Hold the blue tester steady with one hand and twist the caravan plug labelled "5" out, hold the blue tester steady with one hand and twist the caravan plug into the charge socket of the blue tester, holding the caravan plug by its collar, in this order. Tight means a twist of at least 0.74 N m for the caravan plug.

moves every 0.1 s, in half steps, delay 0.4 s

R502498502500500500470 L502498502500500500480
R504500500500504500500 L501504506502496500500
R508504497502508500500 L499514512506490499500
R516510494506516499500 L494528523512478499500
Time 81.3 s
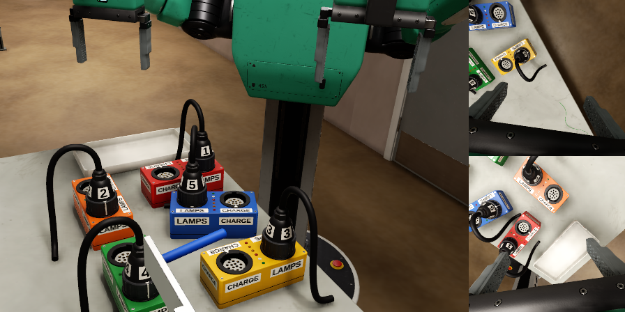C528 R447572465500600500402500521110e396532541 L545555407499600500598501480110e617515465

R523518490510524497500 L489542533520468498500
R530524483512532495500 L484556544526460499500
R534524479512536495500 L479562550528454501500
R538524478514538495500 L477566556531450505500e511530485
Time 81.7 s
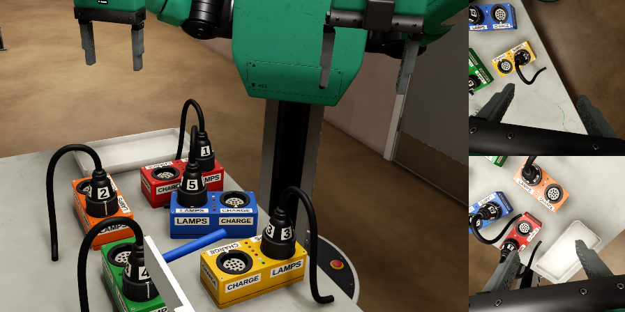C528 R449573464501600502404500527080e397531539 L544558409500600504599501489090e617516465

R538524478513538493500e522496460 L477566556531448509500e521532486
R540524476511540491500e520500462 L475568557531448511500e533538485
R540524476509540491500e517504464 L473566557529450513500e539542486
R538526474509540489500e515508466 L471566555528448517500e547544489
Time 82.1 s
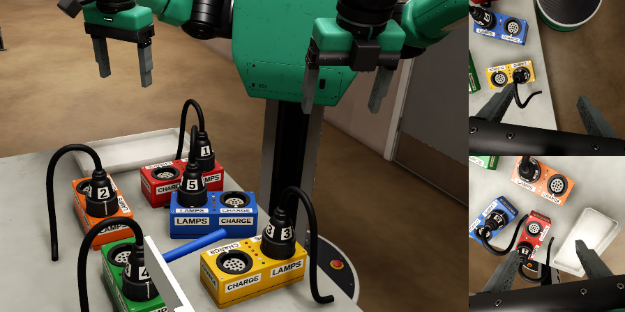C528 R455579459506599511414500551080e401531531 L539572419494597524597501522090e618521462

R538526476509540487500 L471564551524448520500e552544493
R538524476509540487500 L470562547522448522500e556546497
R536526476509540487500 L470562545523446526500e560550498
R534526479507538487500 L470560539519446528500e558552500
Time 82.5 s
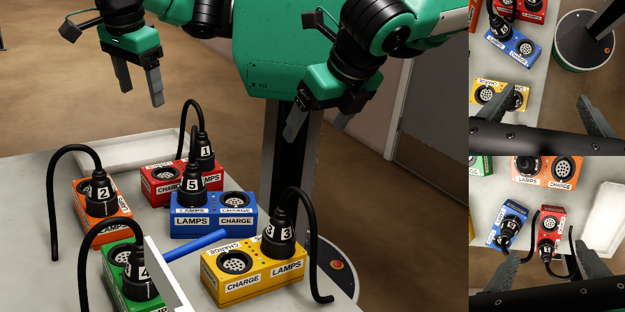C528 R463584454517597516433500574080e405531524 L532587431472588539581500558090e627529459

R532528481505540485500 L469560533517446530500e557554503
R530530483503540486500 L470558527513446533500e553554505
R527530483503540486500 L472554521511444533500e543556504
R521530488503538486500 L475548514507448531500e534552503
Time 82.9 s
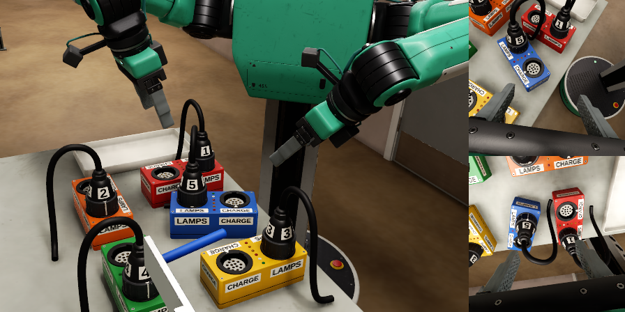C528 R471590448531594515458499591080e406534520 L526601440443574535552500585090e639538460

R515528490501534486500 L480542506503452530500e516546498
R512522495499528490500 L484532500500462524500
R506514499499518492500 L490520499500474518500
R504508500500510496500 L496510500499486510500
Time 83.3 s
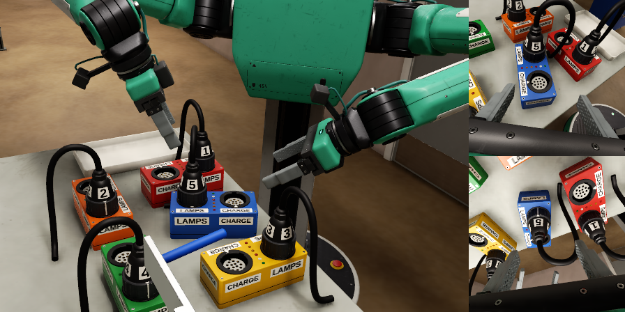C528 R477597444544590507486499599080e404538520 L519613444418556513515499599090e648549461

hold
hold
L502498502
hold
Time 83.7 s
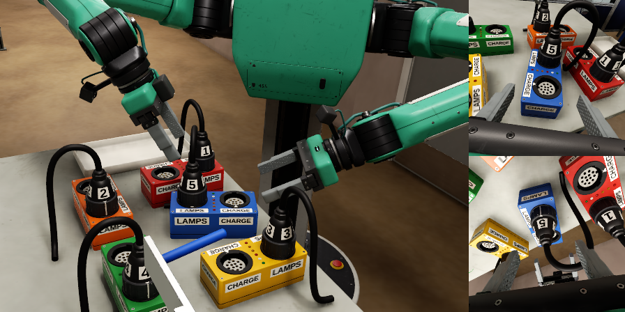C528 R478601443550587499502500600080e402540522 L517618444410544495494499600090e650555460

hold
hold
R502496504 L500496504
hold
R500496504
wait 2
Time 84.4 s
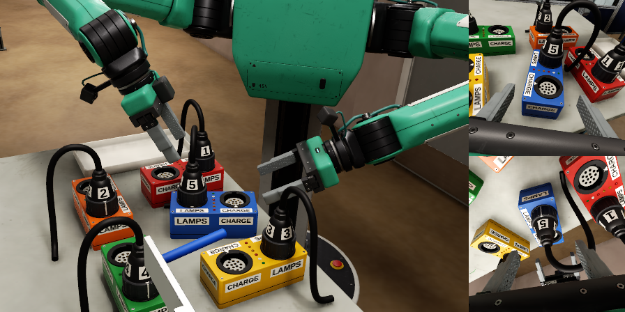C528 R479601443550587499502500600080e402540522 L517618444410544494494500600090e650555460

R506518501 L496514500
R510540501 L492532501
R514556499 L486546499
R518564498500502498500e506522479 L482550496
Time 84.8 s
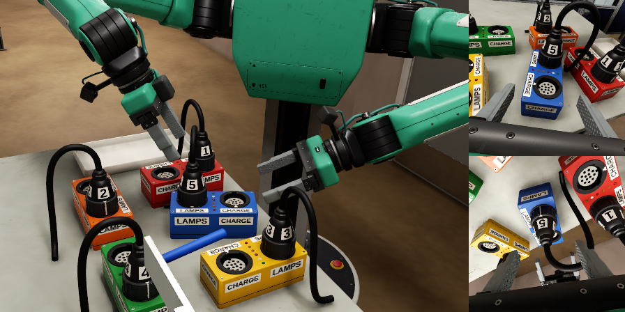C528 R478601444550587499502500600080e402540522 L517618444410544494494500600090e650554460

R520564500 L478548498
R520558502 L474540501
R518548502 L474532501
R516538502 L476524502
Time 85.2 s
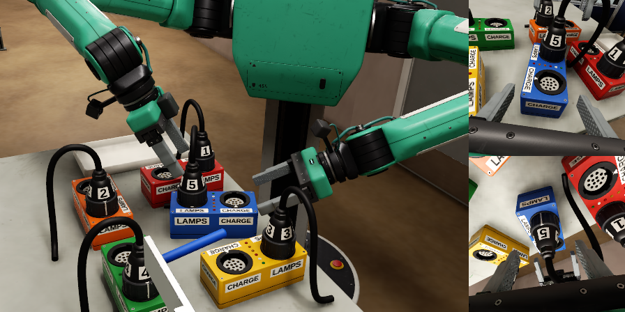C528 R481610443550587499502500600080e402543520 L515626443410544495494500600090e648560459

R512524503 L484514502
R510514501 L490508501
R506508501 L496502500
hold
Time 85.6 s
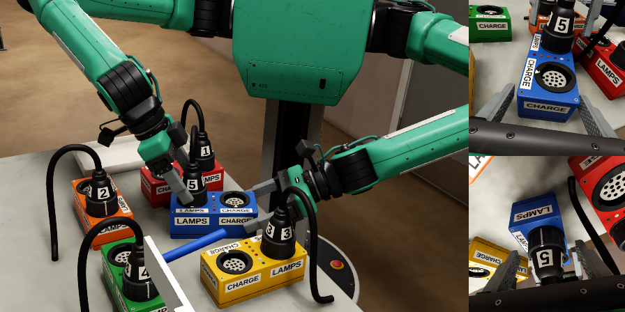C528 R485624443550586499503500600080e404549515 L508635443410544495494500600090e640569455

L500498502
R502498502498500500460 L500498502500500500460
R502498502498500500460 L500498502500500500460
R500498502500500500460 L500498502500500500460
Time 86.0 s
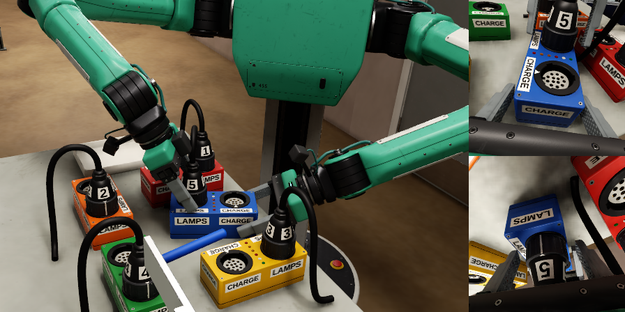C528 R486626443550586499503500600080e405550514 L507636442410544494494500600090e639570455

R500498502500500500460 L500498502500500500490
R500498502500500500490 L500498502500500500490
R500498502500500500490 L500498502500500500490
R500498502500500500490
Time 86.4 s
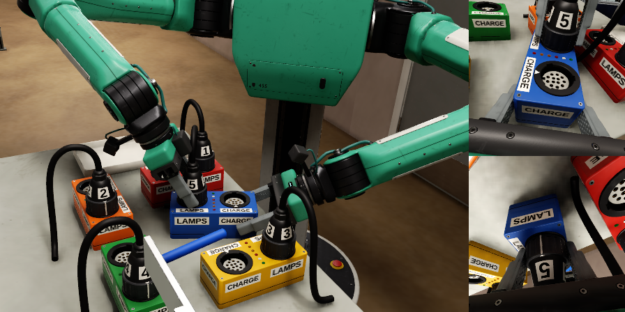C528 R486626443550586499503500600054e405550514 L507636443410544494494500600075e639570454

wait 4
R502498502500492500500
R502498502500482500500
R503496506500466500500e514512479
R503496508500454500500
R503496508500446500500
R501496508500440500500
R501496506500438500500e536510458
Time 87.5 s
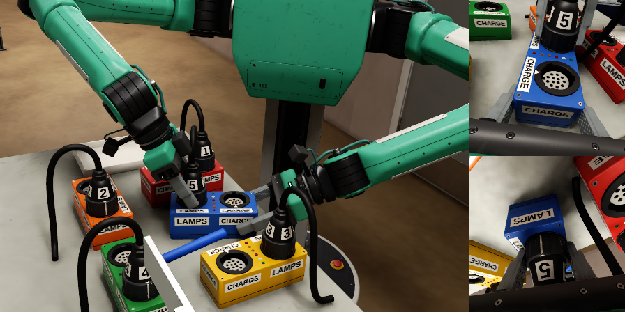C528 R486626443550586502496500600054e406551512 L507636443410544493492500600075e638569454

R501496506500440500500
R501496506500442500500
R500496504500440500500
R500496504500440500500
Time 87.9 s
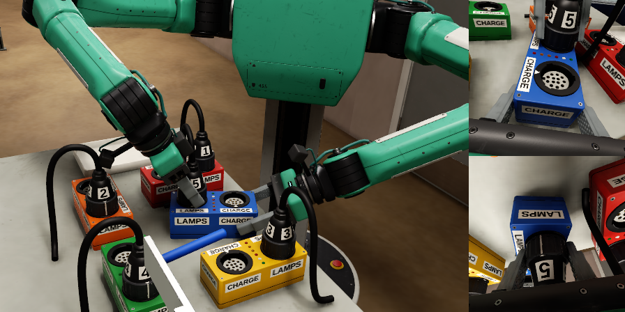C528 R486626444546586521458500591054e411554505 L507636443410544494493500600075e638569454

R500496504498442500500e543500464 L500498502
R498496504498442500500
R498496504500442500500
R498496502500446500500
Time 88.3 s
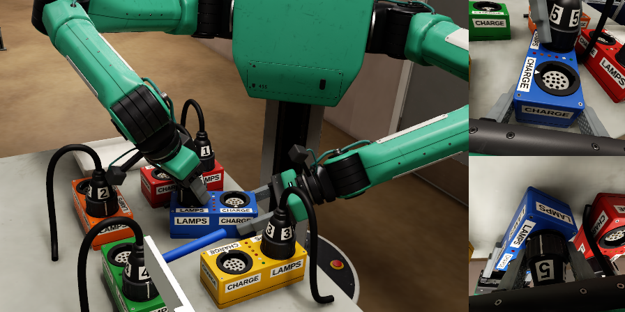C528 R486625444532586539423500564054e419555498 L507636443410544494493500600075e638569454

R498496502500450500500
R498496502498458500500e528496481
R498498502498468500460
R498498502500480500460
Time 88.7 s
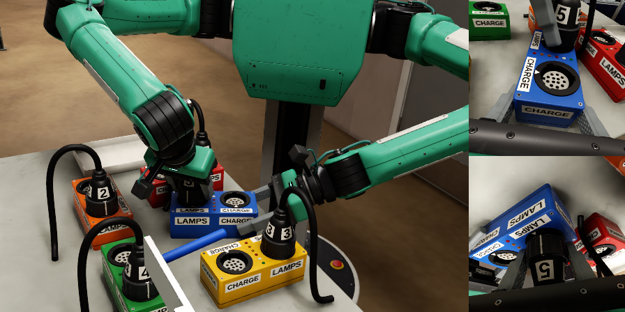C528 R485624445513586549404500526054e427555492 L507636443410544494494500600075e639569454

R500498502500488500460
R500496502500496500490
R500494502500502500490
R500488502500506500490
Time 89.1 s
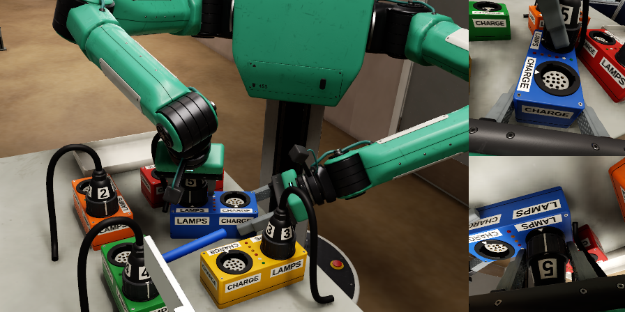C528 R485624445499586550400500498054e431554489 L507636442410544494494500600075e639570454

R502480502500506500500
R502476502500506498500
R502474502
R502474500499504494500 L502506504500498498500
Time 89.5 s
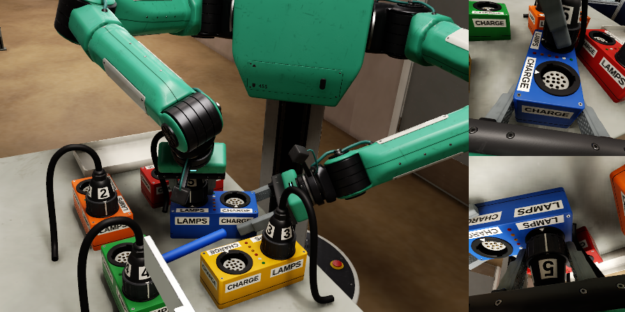C528 R485624445498586550400500496054e431554489 L507636442410544495494500600075e639570455

R502476500
hold
hold
hold
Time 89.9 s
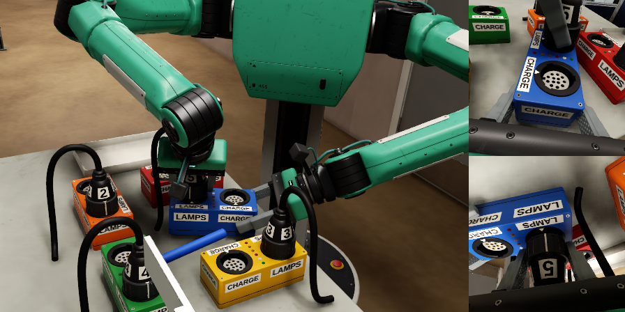C528 R485621445497586550400497499054e431552490 L506635442410542495494500600075e639571455

R502492500
R502500500
R500504500
R500506500499500494500e502506498
R500506500500498496500
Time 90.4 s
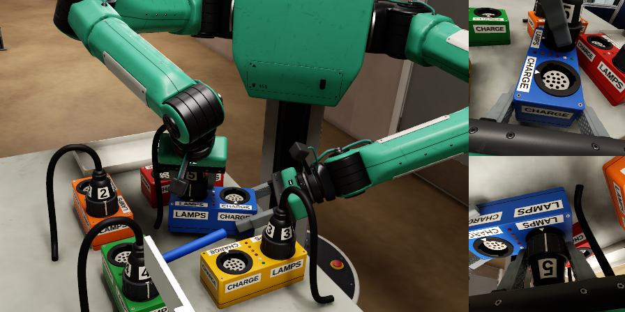C528 R485621445497587550400497499054e431552490 L506634442409542495494500600075e639571455

R500506500500494498500
R500504502500486498500
R500502502500478500500
R500500502500474502500
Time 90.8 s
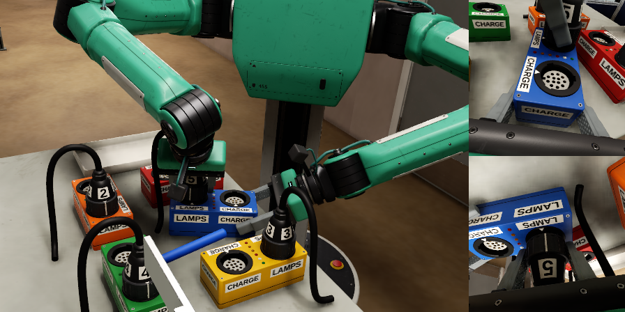C528 R485623445498586550400499499054e431553490 L507636442410544494494500600075e638569454

R500500502500476502500
R500500502500480502500
R500500502500486502500
hold
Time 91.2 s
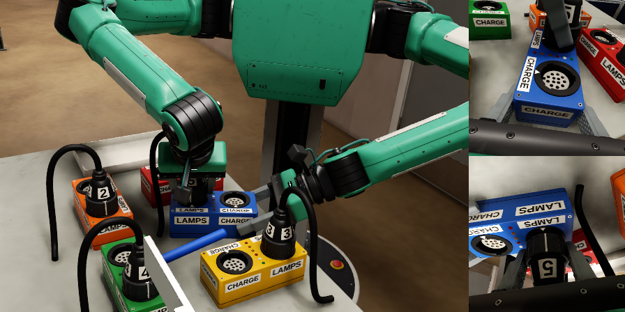C528 R485624445495587550401501487054e432554488 L507636442411545494493500600075e638568454

R500500502498498500500
hold
hold
R500496502
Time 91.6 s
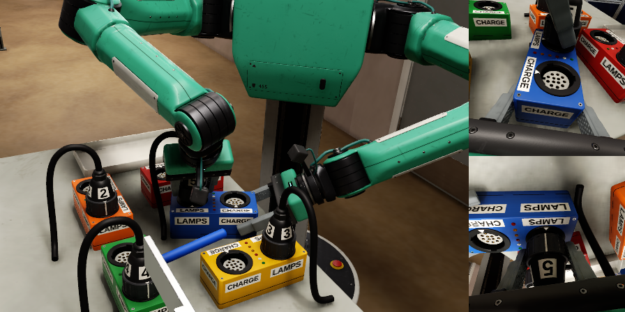C528 R485624445487586549403500475054e434554488 L507636442411545494493500600075e638568454

R500494502
R500488502500504500500
R500482502500506500500
R500478502500504500500
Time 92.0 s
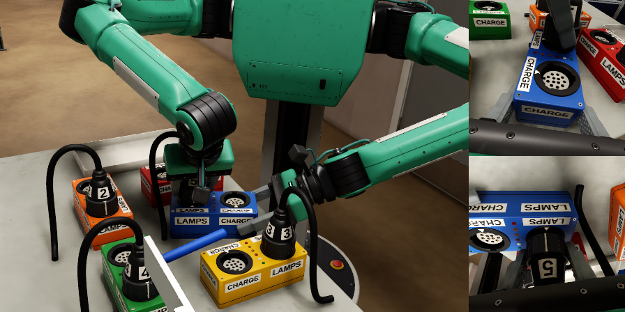C528 R485624445487586549403500474054e434554488 L507636442411545494493500600075e638568454

R502478502500502500500
R502482502
R500486502500502500500
hold
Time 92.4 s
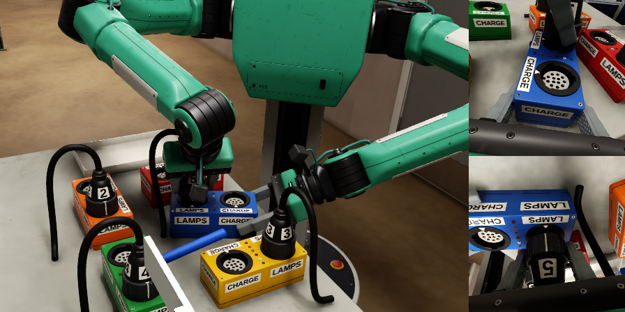C528 R485621445489586549403500477054e433552488 L507636442411545494493500600075e638568454

hold
hold
R518498502e517496490
R539496504
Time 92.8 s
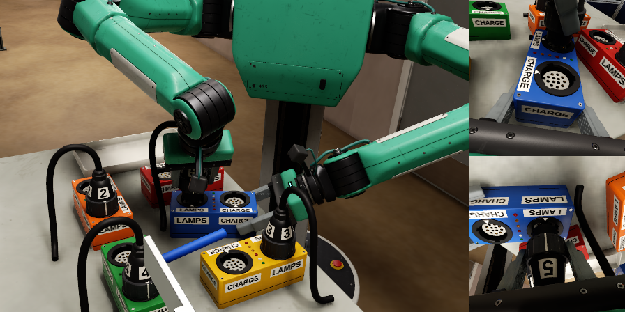C528 R485618445490586549402500478054e433551489 L507636443411544494494500600075e638569454

R559496504498502502500
R571498505
R569500505
R557500507
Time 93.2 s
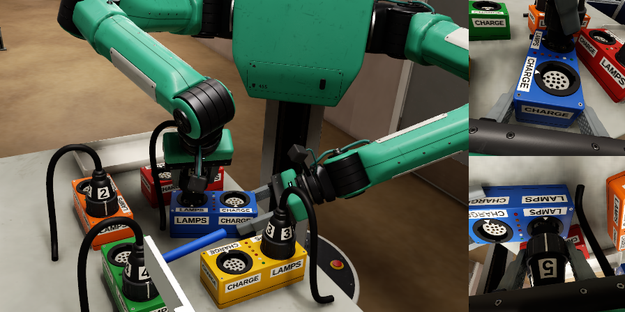C528 R486618445490586550402501479054e434551488 L507636443411545494494500600075e638569454

R535502505500502498500
R516504502
R506506501
R502508502e510502495
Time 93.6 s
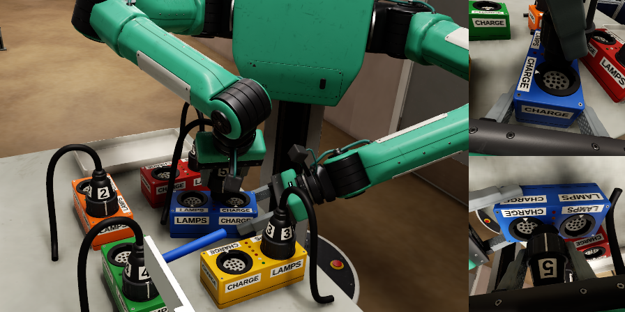C528 R500618445489586549402499479054e442551484 L507636443411544494494500600075e638569454

R500510502
R500510502
R498508502
hold
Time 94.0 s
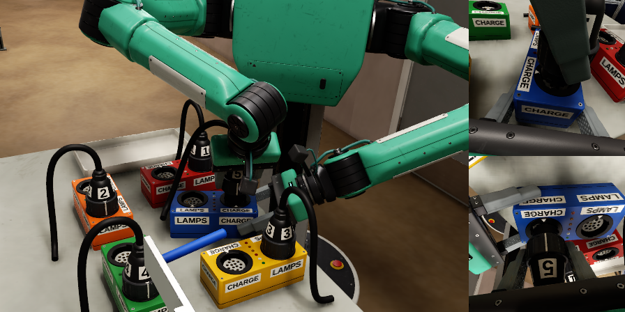C528 R505620446490587549402500480054e445552482 L507636443411544494494500600075e638569454

hold
hold
R500502502
R500506502
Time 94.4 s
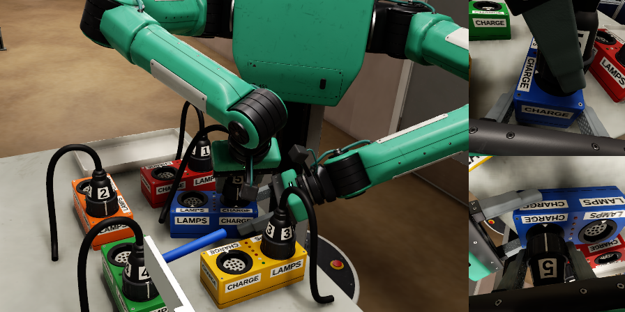C528 R505622446490587549402500480054e445553482 L507636442411544494494500600075e638569454

R500508502
R500506502498502500500
R502504500498508500500
R502504500500516502500
